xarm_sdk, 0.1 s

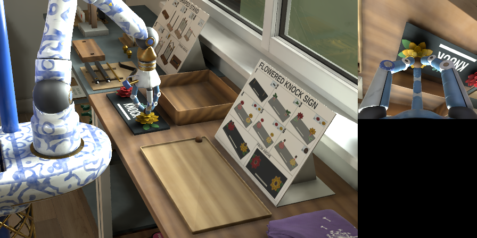R 393 153 67, -1 0 -100, 10 100 0, 17, tips 0 -16 146, 15 8 146, -14 8 146. Base. Camera -149 -1531 930, 32 83 -46, 93 -36 2
arm.set_servo_cartesian([393.2, 153.4, 66.6, 179.8, -0.4, 174.3])
arm.set_gripper_position(99)
arm.move_thumb(0.0, -15.6, 145.7)
arm.move_index(14.6, 8.5, 145.5)
arm.move_middle(-14.4, 8.1, 145.7)
base.move(0.0, 0.0, 0.0)

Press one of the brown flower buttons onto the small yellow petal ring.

arm.set_servo_cartesian([393.2, 153.4, 65.5, 179.8, -0.3, 174.4])
arm.set_gripper_position(11)
arm.move_thumb(0.0, -1.4, 138.0)
arm.move_index(-4.0, -1.8, 133.9)
arm.move_middle(4.4, -2.1, 133.9)
base.move(0.0, -0.1, 0.0)
